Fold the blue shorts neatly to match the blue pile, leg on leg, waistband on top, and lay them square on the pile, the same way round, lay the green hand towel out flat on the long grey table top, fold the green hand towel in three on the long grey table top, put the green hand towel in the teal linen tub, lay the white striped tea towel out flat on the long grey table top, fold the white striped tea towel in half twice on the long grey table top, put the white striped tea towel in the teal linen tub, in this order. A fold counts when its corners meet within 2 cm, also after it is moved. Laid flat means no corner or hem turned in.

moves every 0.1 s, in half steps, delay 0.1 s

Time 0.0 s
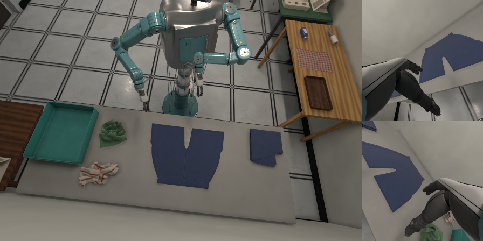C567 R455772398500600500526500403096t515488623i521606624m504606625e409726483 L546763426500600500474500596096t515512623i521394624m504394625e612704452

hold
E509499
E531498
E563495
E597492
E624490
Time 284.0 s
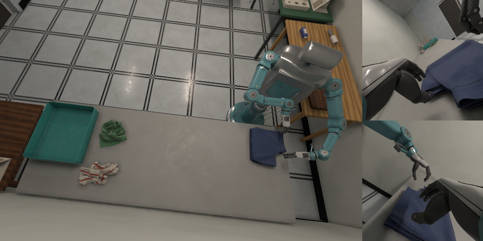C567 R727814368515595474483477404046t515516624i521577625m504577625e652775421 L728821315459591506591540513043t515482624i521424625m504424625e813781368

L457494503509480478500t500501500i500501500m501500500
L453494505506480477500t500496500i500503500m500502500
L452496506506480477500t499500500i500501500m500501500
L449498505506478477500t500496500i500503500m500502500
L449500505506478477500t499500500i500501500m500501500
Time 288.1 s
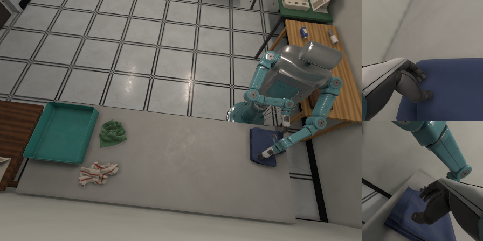C567 R727815368515595474483477404046t515516624i521577625m504577625e652775421 L686834322516598513576480562035t515479624i521429625m504428625e760770365

Li500499501m500499501
hold
L496502502
L494502501i500498500
L492502502
L492500502
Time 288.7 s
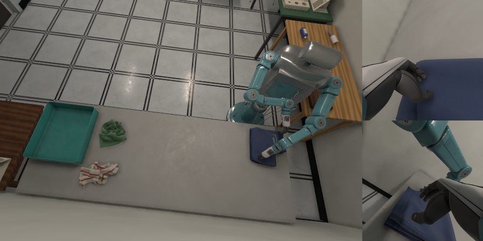C567 R727814368515595474483477404046t515516624i521577625m504577625e652774421 L686834322516598513575480562035t515479624i521429625m504428626e759770365

L492500502m500498500
L492502502
L489502501i500497501
L491500500
L492500502
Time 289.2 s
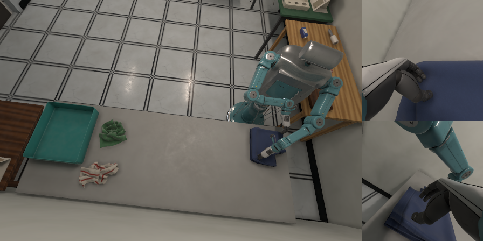C567 R727814368515595474483477404046t515516624i521577625m504577625e652774421 L684834322516598513575479562035t515479624i521429625m504428625e756769367

L492502502
L491502500m501499500
Li501498500
L496502500
hold
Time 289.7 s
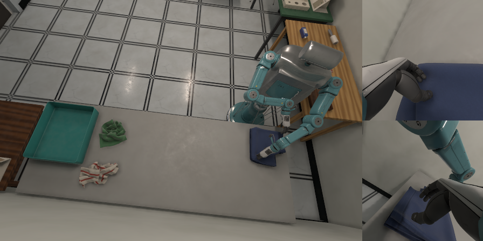C567 R727814368515595474483477404046t515516624i521577625m504577625e652774421 L682834322516598513575479562036t515479624i521428626m505428625e754769368

hold
L498488501m499499501
L500474500500502500500i500497500
L510464497500504504500
L522460496501506506500t500502500m500499500
